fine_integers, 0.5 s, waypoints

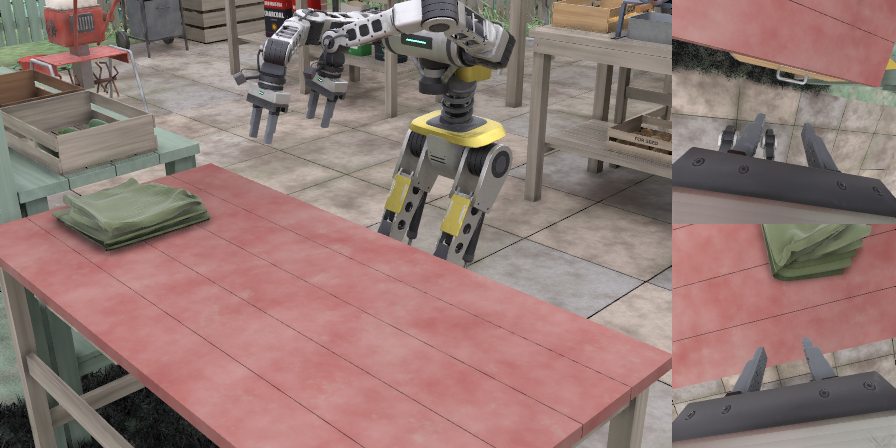R 631 -30 982, 27 -5 -96, -1 -100 6, 50. L 443 -34 984, 18 -19 -97, -3 -98 19, 51. Base. Camera 1772 1605 1609, -59 -70 -40, -76 65 -3
63068,-3009,98193,30563,14,4272,4999,44257,-3379,98427,29356,-171,2638,5118,0,0,0

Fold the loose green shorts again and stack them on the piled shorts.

63108,-3009,98159,30562,15,4256,4999,44311,-3360,98396,29354,-168,2618,5118,-9893,1,-16
